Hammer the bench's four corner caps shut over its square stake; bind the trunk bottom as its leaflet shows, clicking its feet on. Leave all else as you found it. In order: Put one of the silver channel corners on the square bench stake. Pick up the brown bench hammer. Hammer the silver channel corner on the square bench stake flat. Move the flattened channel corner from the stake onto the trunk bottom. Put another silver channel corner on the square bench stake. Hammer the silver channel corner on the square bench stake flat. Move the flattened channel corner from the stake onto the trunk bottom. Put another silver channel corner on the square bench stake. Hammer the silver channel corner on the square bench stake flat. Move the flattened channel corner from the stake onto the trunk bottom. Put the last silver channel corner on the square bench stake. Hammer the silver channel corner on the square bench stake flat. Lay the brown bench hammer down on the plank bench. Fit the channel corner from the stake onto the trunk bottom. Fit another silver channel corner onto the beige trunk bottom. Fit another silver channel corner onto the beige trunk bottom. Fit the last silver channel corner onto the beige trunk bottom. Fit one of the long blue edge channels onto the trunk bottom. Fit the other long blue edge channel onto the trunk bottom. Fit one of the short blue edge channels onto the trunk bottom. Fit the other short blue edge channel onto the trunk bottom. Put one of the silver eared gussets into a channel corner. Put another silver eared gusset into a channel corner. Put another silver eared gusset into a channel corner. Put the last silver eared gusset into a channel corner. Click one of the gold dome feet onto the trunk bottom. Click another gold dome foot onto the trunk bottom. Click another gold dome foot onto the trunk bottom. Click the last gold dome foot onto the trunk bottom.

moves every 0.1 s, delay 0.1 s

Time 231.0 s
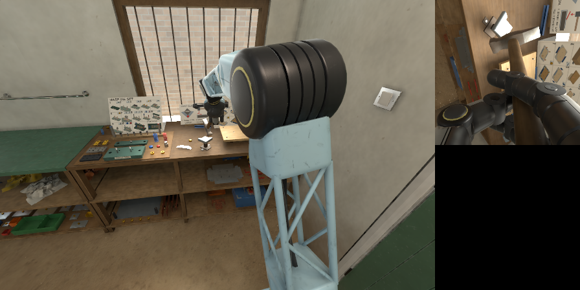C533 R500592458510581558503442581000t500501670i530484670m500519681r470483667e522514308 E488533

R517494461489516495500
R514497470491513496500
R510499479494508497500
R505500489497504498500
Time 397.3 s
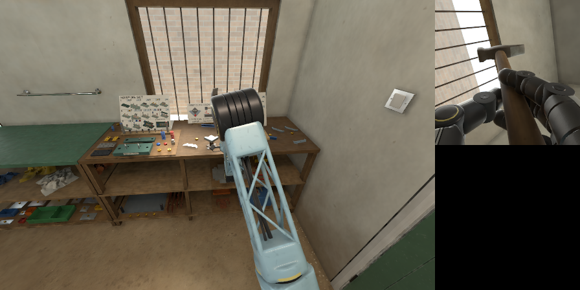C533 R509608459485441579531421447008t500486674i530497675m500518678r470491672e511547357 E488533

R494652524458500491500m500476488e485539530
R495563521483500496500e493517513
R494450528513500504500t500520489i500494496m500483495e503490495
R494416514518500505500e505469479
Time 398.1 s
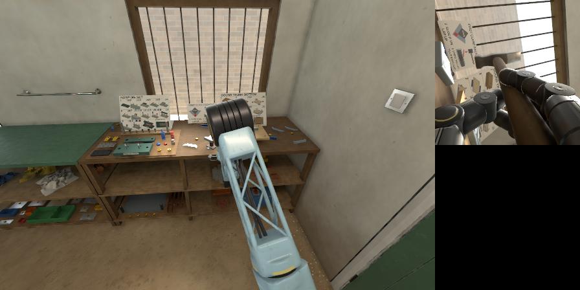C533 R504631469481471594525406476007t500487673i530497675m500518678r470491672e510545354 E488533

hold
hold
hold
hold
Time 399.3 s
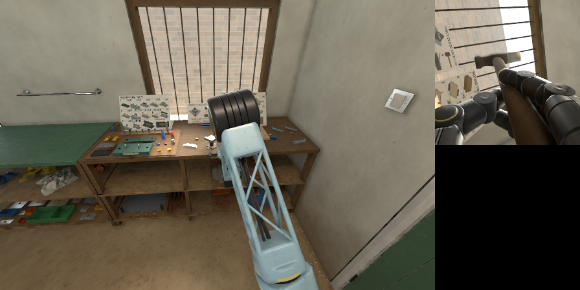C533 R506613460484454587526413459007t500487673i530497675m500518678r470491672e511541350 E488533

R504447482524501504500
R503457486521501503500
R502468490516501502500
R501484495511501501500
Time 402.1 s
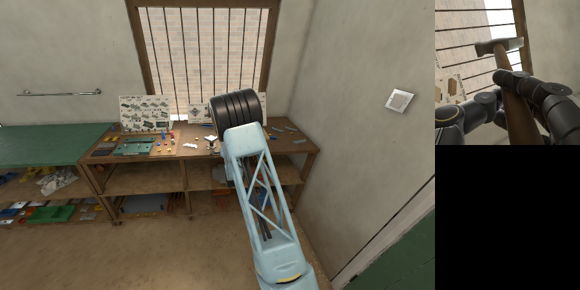C533 R510606457484446582529418451005t500487674i530490671m500516678r470491672e512540349 E488533

R512453488518500508500
R510461490515500507500
R507472493511500505500
R504482496508500504500i500513507m500481491
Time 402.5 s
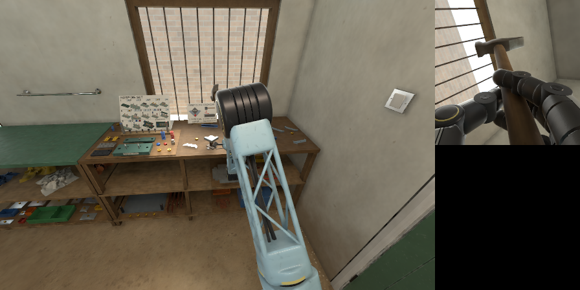C533 R515587451490429569537432436005t500487674i530490671m500516678r470491672e517536346 E488533

R499504503503499502500
R494533512495498499500e490514515
R489582530480498496500
R488624542466499494500i500514508m500480491
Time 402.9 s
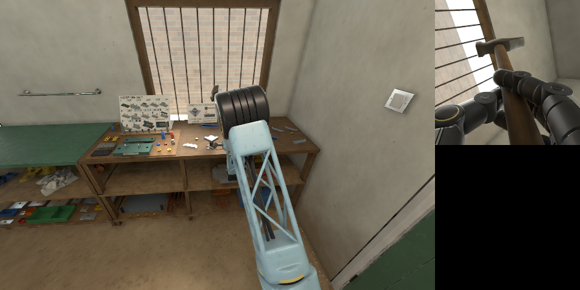C533 R513595454488433573537429440005t500488674i530491671m500516678r470491672e515538348 E488533

R491654539458500492500
R495652525459500491500e487539531
R495556522484500497500e494515512
R494439525516500505500t500518490i500501500m500484494e503485491
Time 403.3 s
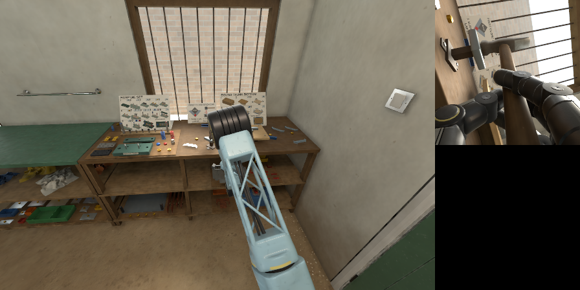C533 R510653469482481597526405486005t500490673i530493673m500518678r470491672e510556363 E488533

R502370496533501508500t500515492i500499498m500481493e509460472
R513358456538501509500e512451461
R519377438536501509500t500518491i500503501m500483493
R516401447532501508500
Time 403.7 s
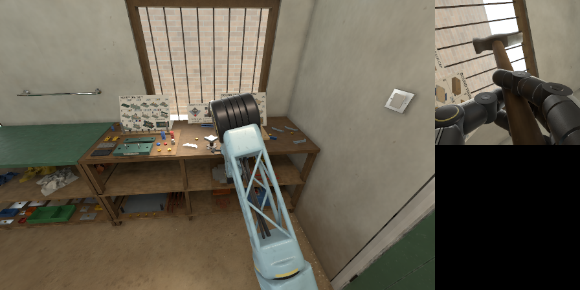C533 R513599459487439578536424446005t500489673i530490670m500517678r470491672e514540350 E488533

R509440468521501505500
R503474486511501503500
R500494499
R500498502i500503502r500498499
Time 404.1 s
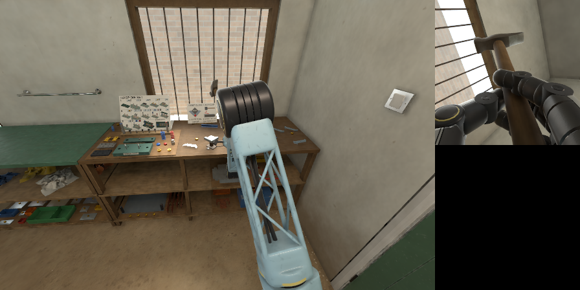C533 R515584450491427568537435434005t500489673i530491670m500518678r470492672e516535345 E488533

R501497500
R498507502499500501500
R495520507494499500500
R492534511489499499500
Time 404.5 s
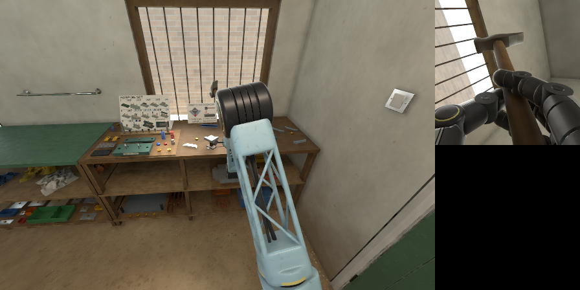C533 R514588452490430571537431437005t500489673i530491670m500518678r470491672e516536346 E488533

R490545514484499499500
R487555516480499498500
R486560518478499498500
R487557518479499498500
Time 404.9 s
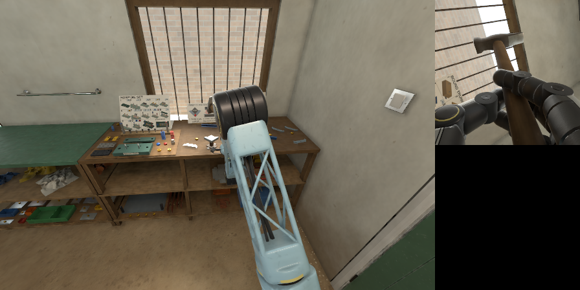C533 R509610459486452587534415459005t500489673i530491670m500518678r470491672e514539349 E488533

R489549515482499498500i500504503m500482493e494502502
R492535511487499499500e495500500
R495524508491500499500e497499500
R498511505e498498500
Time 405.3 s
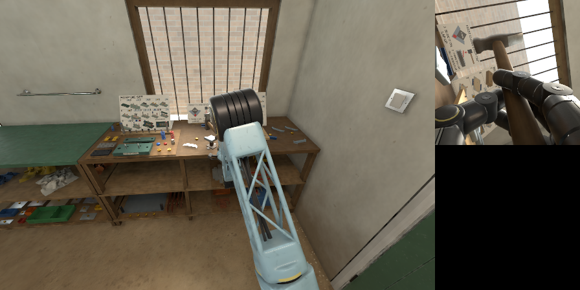C533 R505627464484474595530407480005t500489673i530491671m500517678r470491672e512541349 E488533

R499503501e499498501
R500499500502499502500e499499501
hold
R500498500503500502500
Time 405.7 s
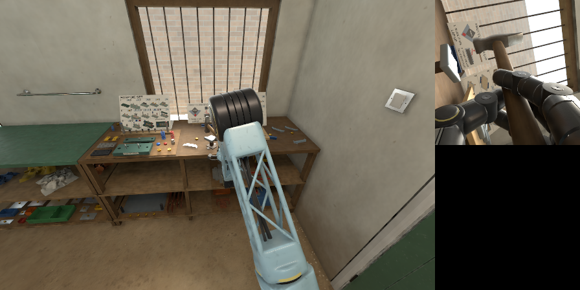C533 R505629465483477596530406482005t500489673i530490671m500517678r470491672e512540349 E488533

hold
R500498500
R501497500503500502500
R503489497507500503500i500505503m500482492
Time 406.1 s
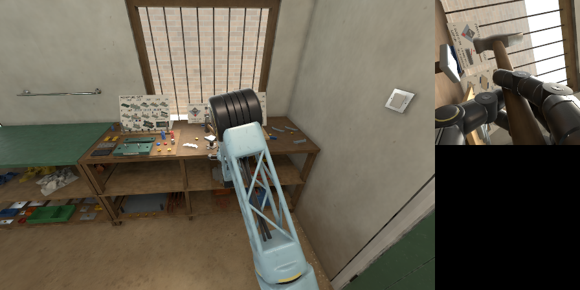C533 R505629465483476596530406482005t500489673i530490671m500517678r470491672e512540349 E488533

R506477494511500504500
R510463490516501504500
R513453488521501505500
R514443485525501506500
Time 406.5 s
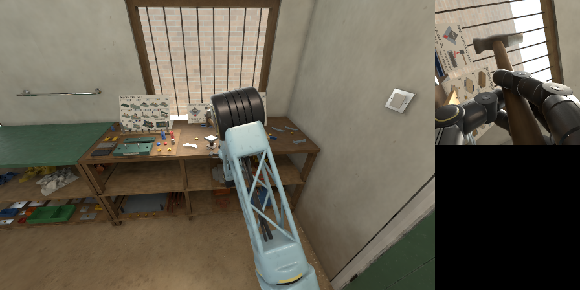C533 R509615461485460591533412466005t500489673i530490671m500517678r470491672e513539348 E488533

R516436484527501507500
R516438484526501506500
R514448487524501505500t500517492i500506504m500481492r500498499
R509462491519501504500
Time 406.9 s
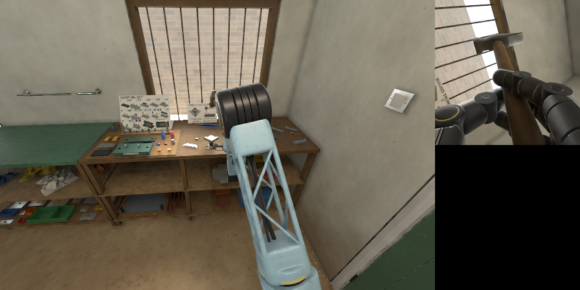C533 R515594455489436576537426444005t500489673i530491671m500517678r470491672e516537347 E488533

R506474494514501504500
R501498501506500502500
R495527509498499500500
R490577527482499496500e487525526
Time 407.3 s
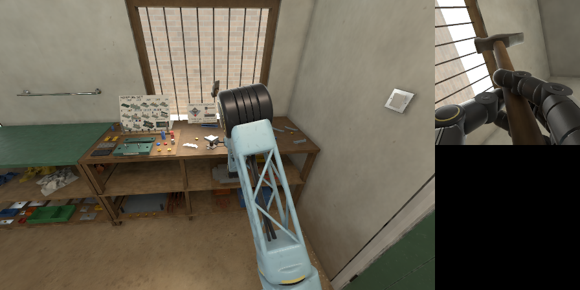C533 R516590454490429569538433436005t500489673i530491671m500518679r470491672e516539350 E488533

R488620542467499494500e484535533
R491651539458499492500e484540535
R495658525457500492500e487541533
R495575520480500496500e494520516
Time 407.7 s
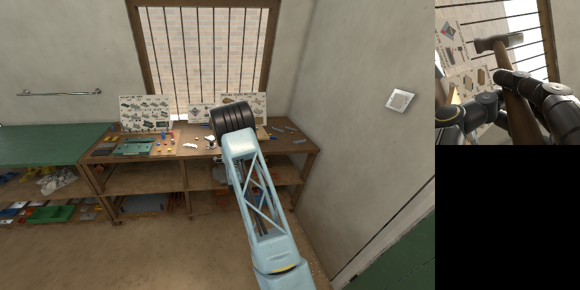C533 R512639468484468593530408473005t500489673i530491671m500518679r470490672e511552360 E488533

R493456527512500504500e502492496
R499377505531500508500m500479491r500502501e509463475
R511358464538501509500t500519491i500509506m500480492r500499501e513450463
R518373440536501509500e514453461
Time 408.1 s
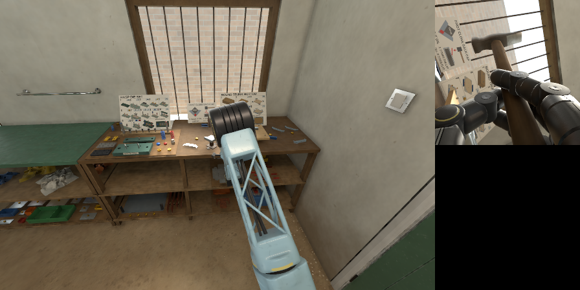C533 R511622472485455588533414461005t500488674i530488670m500516678r470491672e511553361 E488534

R516395444532501508500r500497499e511463466
R511432464523501506500
R505467485514501504500
R501492499
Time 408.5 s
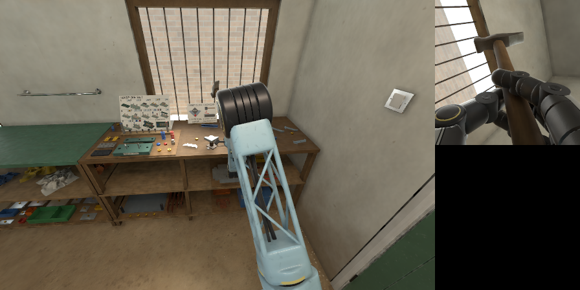C533 R517584452492426567538435434004t500489674i530489671m500517679r470490672e516536346 E488533

hold
hold
R499504502500500501500
R496513504496499500500
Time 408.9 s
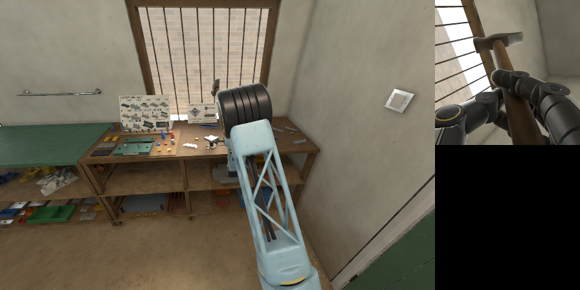C533 R517585453492426567538436434004t500489674i530489671m500517679r470490672e516537347 E488533

R493523507492499499500
R491531510490500499500
R489541513486500499500
R487548515483499498500
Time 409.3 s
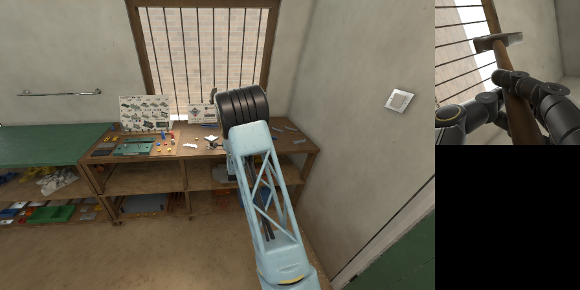C533 R514596456489436576536426443004t500489674i530489671m500517679r470490672e515538348 E488533

R486550515481499497500
R486549515481499497500t500519490i500510506m500479491r500498499
R487543513484499498500
R490535511487499499500
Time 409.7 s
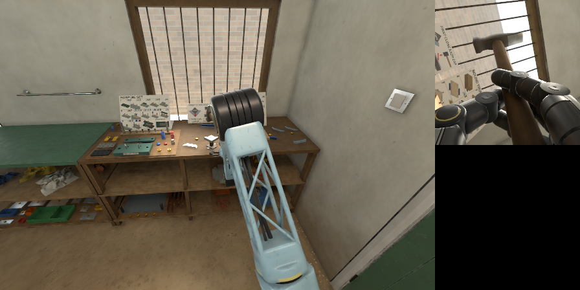C533 R507619463485463592531410469004t500489674i530488671m500516679r470490672e512541350 E488533

R492526509490499499500
R495518506493500500500
R497509504497500501500
R499502501
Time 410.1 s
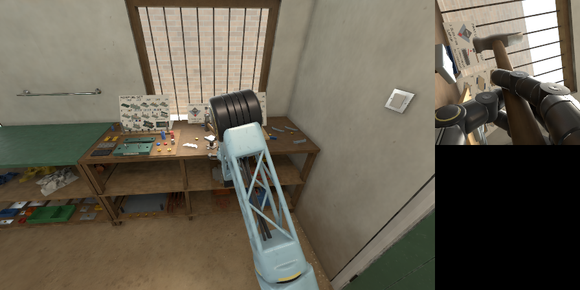C533 R505629466484476596529406481004t500489674i530488671m500516679r470490672e512541350 E488533

hold
hold
R503490498506500502500
R505481495509500503500
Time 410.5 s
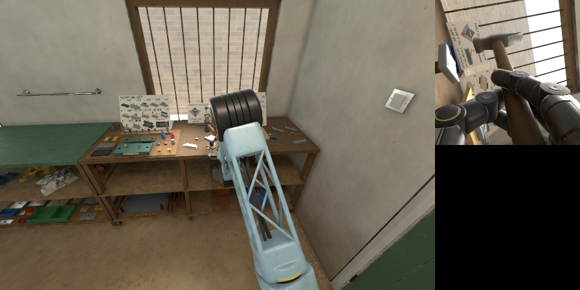C533 R505628466483475595529406480004t500489674i530488671m500516679r470490672e512541350 E488533

R508471491513501504500i500511506r500498498
R510464489517501505500e500497499
R512455487520501506500e501497499
R514448486523500506500e502497500
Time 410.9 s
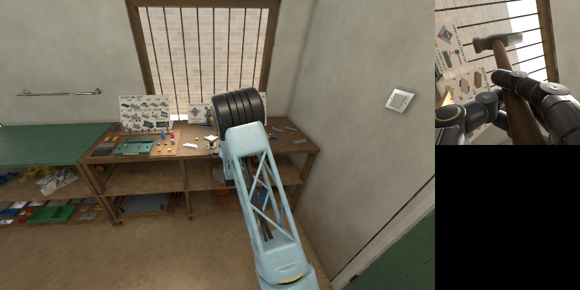C533 R509613461486458590532412464004t500489674i530488671m500516679r470489670e513539348 E488533

R514446485524501506500
R514449486524501506500
R512455488521501506500i500512506r500500501
R510463490518501505500
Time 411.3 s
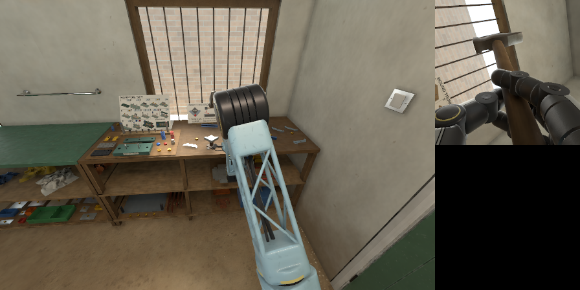C533 R514595456489437577537426444004t500489674i530489671m500516679r470489670e515537347 E488533

R507472493514500504500
R504483496510500503500r500498499
R500504502503500501500
R494533511495499499500
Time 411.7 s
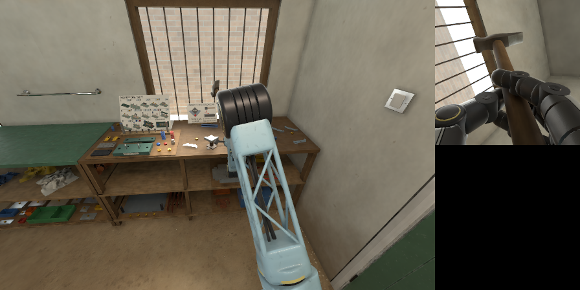C533 R517585453492426567539436434004t500489674i530489671m500516679r470490672e516537347 E488533

R490582528480499496500
R489624542467499494500
R491653538458499492500m500478490e485541535
R495652524458500492500e486539530
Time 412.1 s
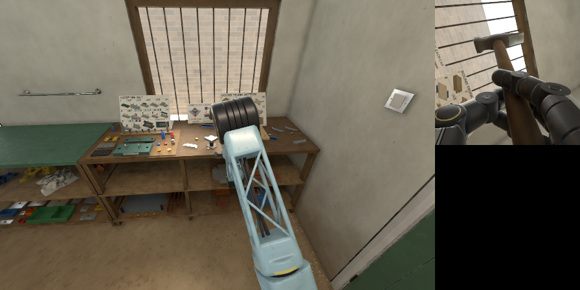C533 R512633467485461591532411467004t500489674i530489671m500517679r470489671e511553361 E488533

R495563520483500497500e494516513
R493450528513500504500t500519489i500501500m500482493r500501500e503490495
R496421518518500505500e505475484
R501461497508500503500t500519490i500504503r500500501
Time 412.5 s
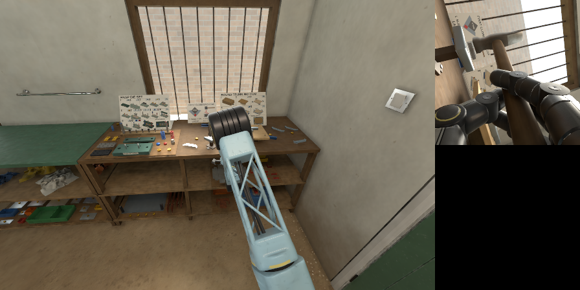C533 R510634477485465592531409471003t500490673i530488670m500517679r470490671e511554363 E488534

R505508482497499500500i500503502r500498499
R504519479494499499500
R504514483496500500500
R502517491
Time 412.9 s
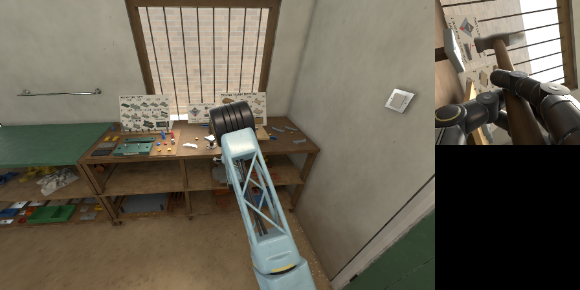C533 R512639470483472595529407478003t500490673i530487670m500516679r470490671e511552361 E488533

R501518498501500501500
R501516499i500505503
R500509500
hold
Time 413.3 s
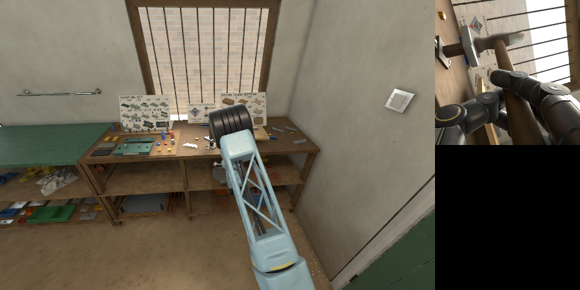C533 R512646468483475595528406480003t500490673i530488670m500516679r470490671e510556363 E488533

R500495500
R500489500502500502500
R497483500
R494480499
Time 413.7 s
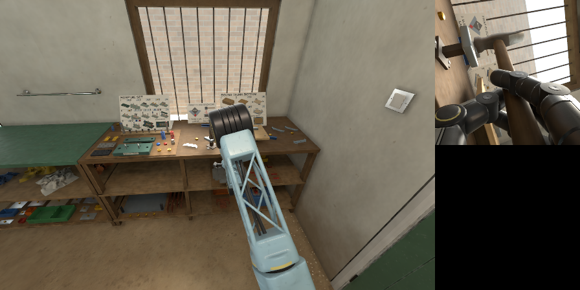C533 R512643468484475595529406480003t500490673i530488670m500516679r470490671e511553362 E488533

R489475498
R486469496
R485469496
R487475497
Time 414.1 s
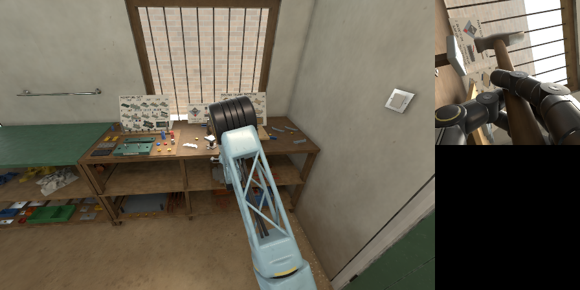C533 R506633467483475595528406480003t500490673i530488670m500516679r470490671e511545354 E488533

R493485499
Ri500506504r500497499
R500498500
hold
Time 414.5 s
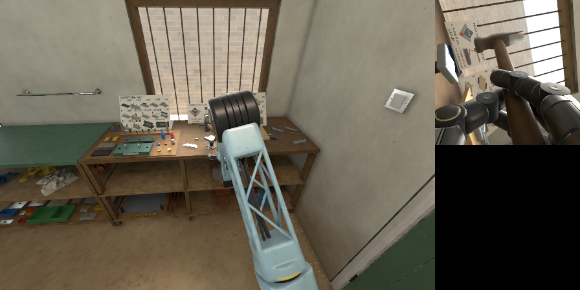C533 R505629467484475595529406480003t500490673i530488670m500516679r470489671e511542351 E488533

hold
R502492498505500503500
R504483495508500503500
R507472491512500504500
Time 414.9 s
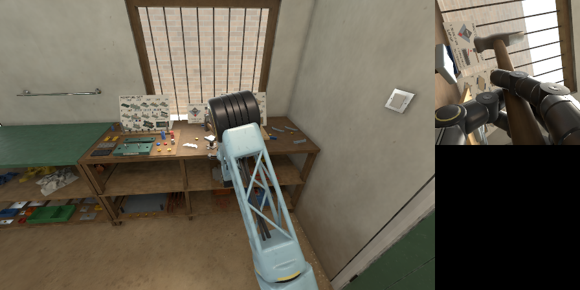C533 R505626466484472595529407477003t500490673i530488670m500516679r470489671e511542350 E488533

R510464489516500505500e501495497
R513455486519501506500e502495497
R514448484522501507500e504494497
R514446483523500507500e505495499
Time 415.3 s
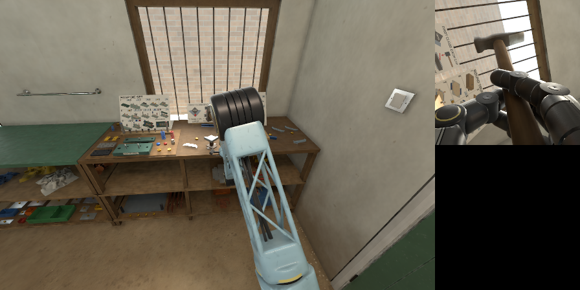C533 R510612461486456588533414462003t500490673i530488670m500516679r470489671e513539348 E488533

R514447484523500506500
R513453486521500506500
R511460488518501505500
R508470491514501504500
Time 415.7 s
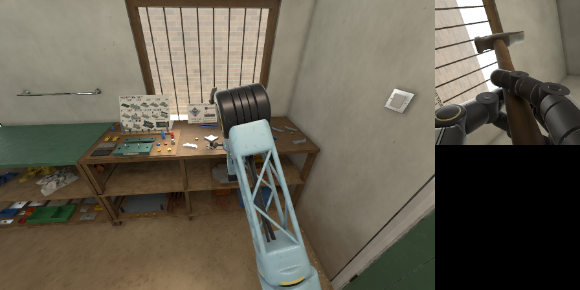C533 R515591454490434574539429442003t500490673i530488670m500516679r470489671e515537346 E488533

R505478494511500504500t500518490i500507504m500482492r500498498
R501501503504500502500
R496528512496499500500
R491575528481499497500
